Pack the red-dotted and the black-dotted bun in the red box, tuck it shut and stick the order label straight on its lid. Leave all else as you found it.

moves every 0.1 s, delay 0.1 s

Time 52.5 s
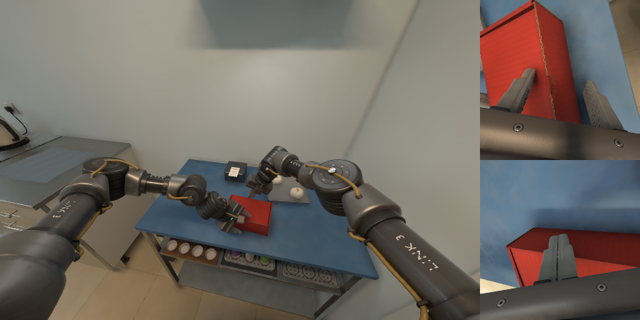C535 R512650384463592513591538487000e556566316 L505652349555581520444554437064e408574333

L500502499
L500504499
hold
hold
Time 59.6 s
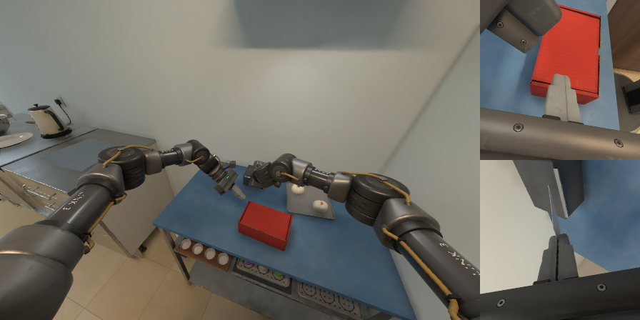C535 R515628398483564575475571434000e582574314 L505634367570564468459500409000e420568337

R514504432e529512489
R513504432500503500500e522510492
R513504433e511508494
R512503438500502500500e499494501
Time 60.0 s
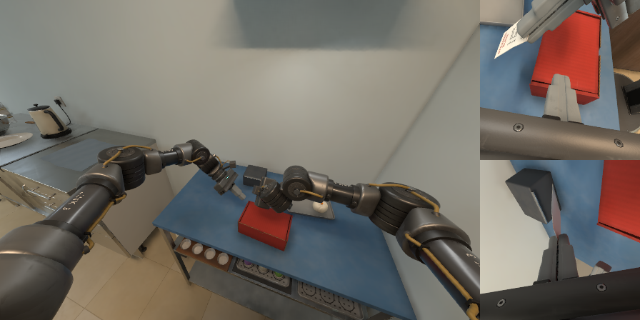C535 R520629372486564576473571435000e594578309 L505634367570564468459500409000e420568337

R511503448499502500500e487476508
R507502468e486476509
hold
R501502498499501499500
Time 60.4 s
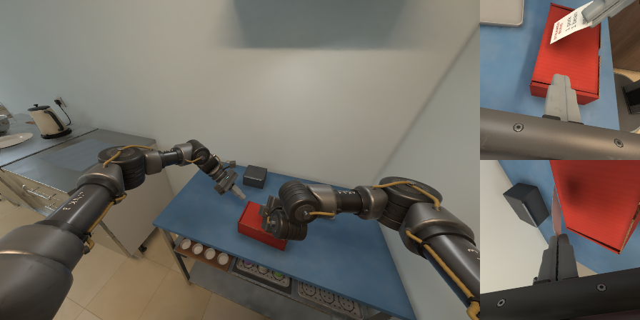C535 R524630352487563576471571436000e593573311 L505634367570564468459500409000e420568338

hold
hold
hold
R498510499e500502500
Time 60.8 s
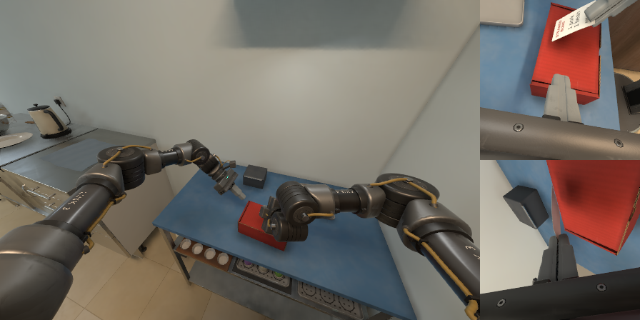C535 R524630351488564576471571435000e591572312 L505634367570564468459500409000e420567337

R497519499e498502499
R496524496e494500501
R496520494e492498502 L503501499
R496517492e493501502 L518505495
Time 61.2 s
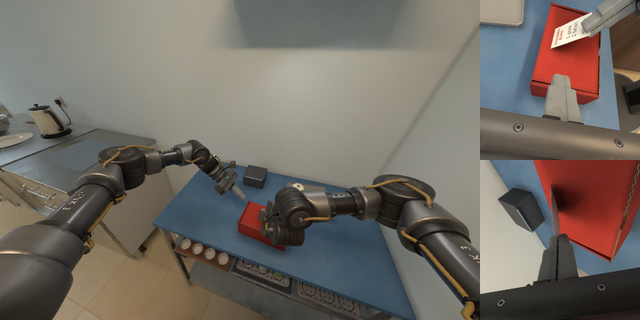C535 R524636351488564576471571436000e590572312 L505634367570564469459500409000e420568337

R497515492 L536510490
R498516493 L551514486
R499515494 L556516486
R499509496 L551518487
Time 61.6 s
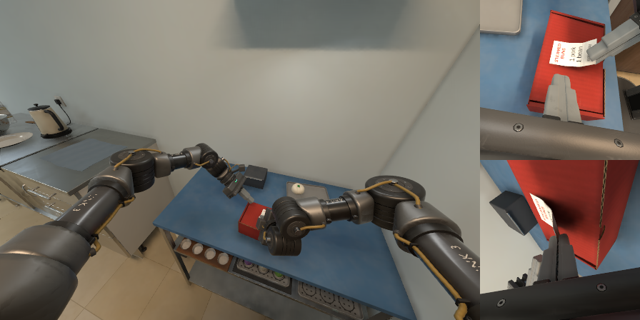C535 R522642348488564576471571436000e589575312 L516637364570564468459500409000e428571338

R499503498 L539519488500500500500
L522518492
R499500499500501500515 L510516496
L503510499
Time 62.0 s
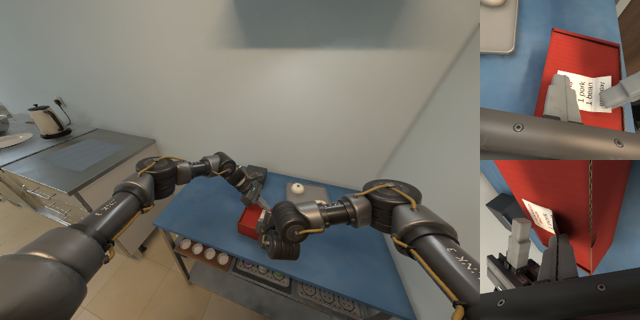C535 R522645347488564576471571436000e588577312 L532644359570564468458500409000e441577337

R499500500500500500500
L499505499500500501500
R499501498
R496500491e485497504
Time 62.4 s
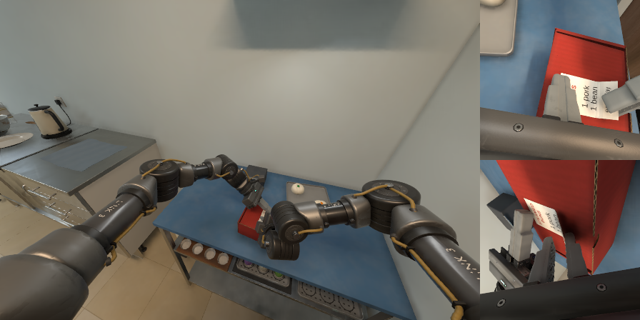C535 R522645348488564576471571436015e588577312 L533646359570563468458500409000e442578337

R493498482499500500485e469490509
R493499474e449472514
R497502472500500500500e429453513
R504509475e427456509
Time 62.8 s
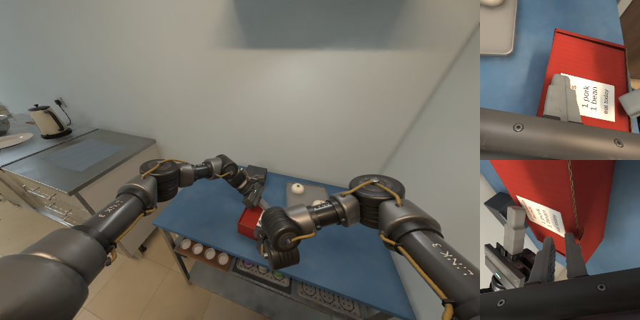C535 R520645341488564576471570435007e577573315 L533646359570563468458500409000e442578337

R508514482e439472501
R509515494e475492499
R507513505e503498501 L500505500
R506509507e513501500 L498505495
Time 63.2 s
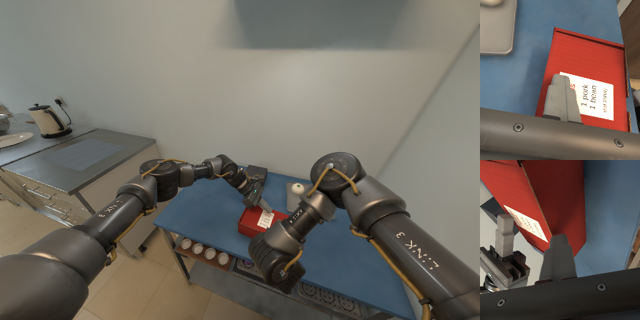C535 R522648334488564576471571436000e556561317 L534646360570563468458500409000e443578337

Re507500499 L494505488
L491505484
L490505484
L491505484
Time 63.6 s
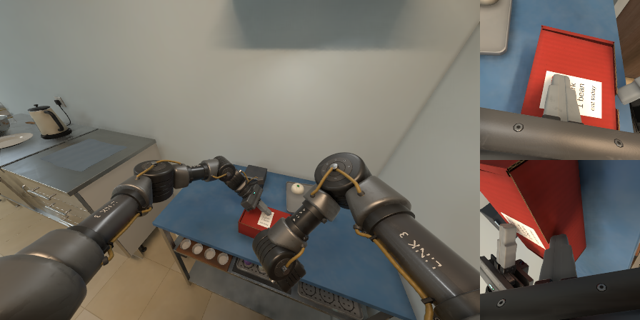C535 R523651335488564576471571436000e559561317 L532646356570564468458501409000e437579337

L492505484
L492505484
L492505483
L491505483
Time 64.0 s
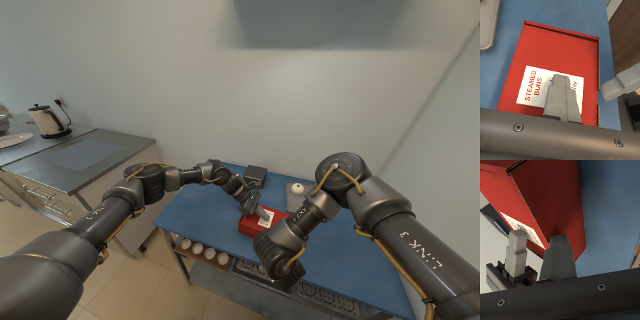C535 R523651335488564576471571436000e559561317 L529646350570564468458501409000e430581336

L492505485e486501498
L494505490
hold
hold
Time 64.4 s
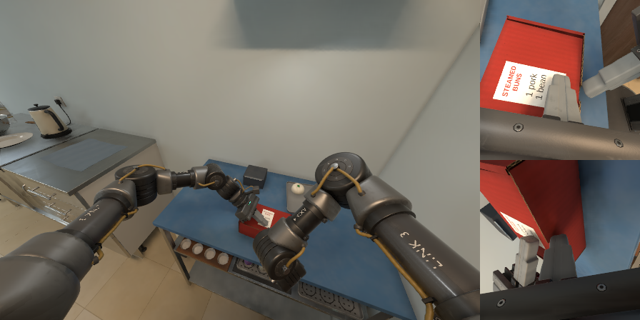C535 R523651335488564576471571436000e559561317 L527646344570564468458501409000e425582336

hold
hold
hold
R504489494e487491499 L494490502
R508476488500500500515e463471495 L487475506500500501513
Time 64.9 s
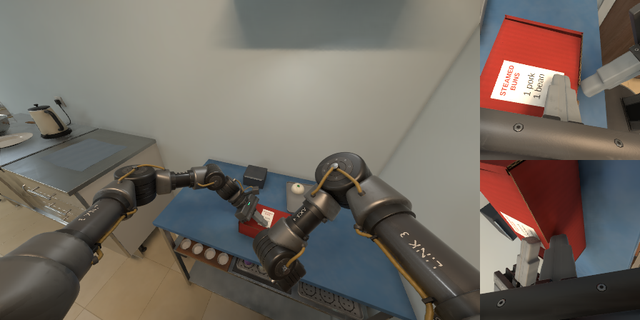C535 R523650335488564576471571436000e559561317 L526646344570564468458500409000e425582336

R516463489e459450493 L479459513
R524456494500501500530e479441492 L470456518500500501529
R532452499500501500500e508437492 L465454523
R535453502500500500515e535440492 L466457526500500500518
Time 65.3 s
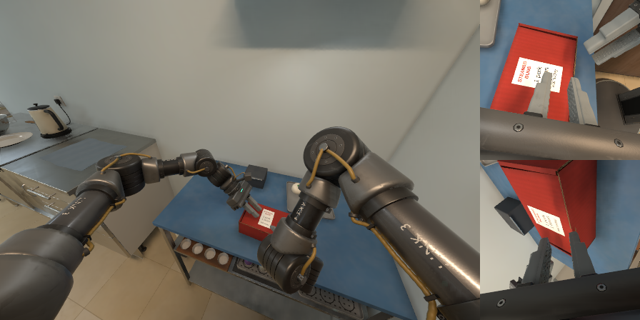C535 R530636331488564576470571436030e549545315 L517631349570564468459500409028e419573336

R532458502500500500500e552451492 L469461525
R525465502e559465492 L473467521
R514479500e540482494 L483480512
hold
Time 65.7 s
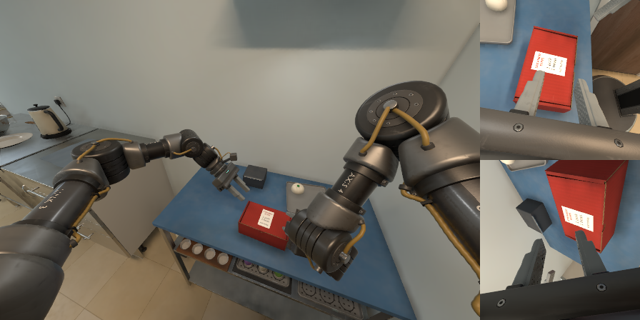C535 R541621332488564576470571436040e565526312 L505617358570564469459500409040e410562336

R500499500 L499500500
hold
hold
hold
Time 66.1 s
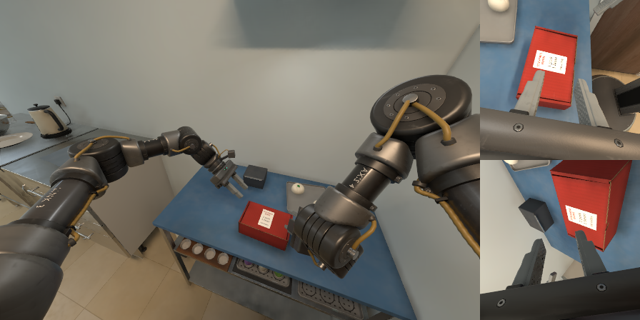C535 R542619332488564576471571436040e570524311 L504616359570564468459500409040e410560335

hold
hold
hold
hold
hold
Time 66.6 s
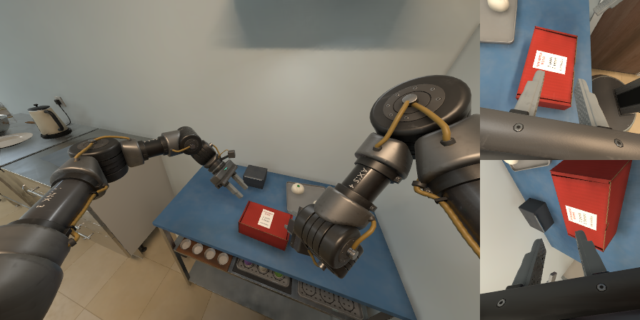C535 R542619332488564576470571436040e570524311 L504616359570564468459500409040e410560336

hold
hold
hold
hold
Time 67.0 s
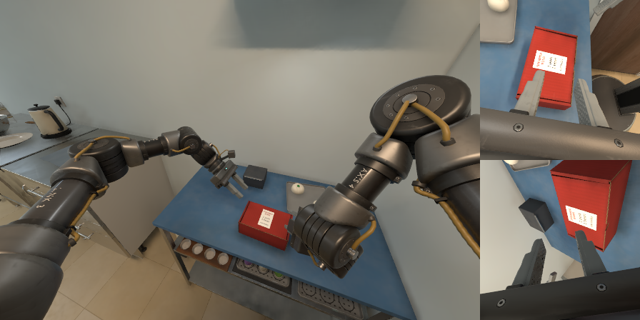C535 R542619332488564576470571436040e570524311 L504616359570564468459500409040e410560336

hold
hold
hold
hold
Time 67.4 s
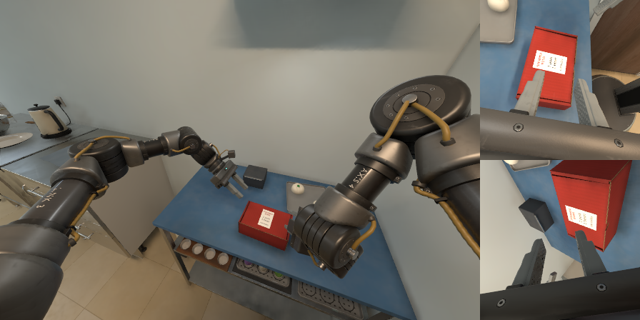C535 R542619332488564576470571436040e570524311 L504616359570564468459500409040e410560336

done
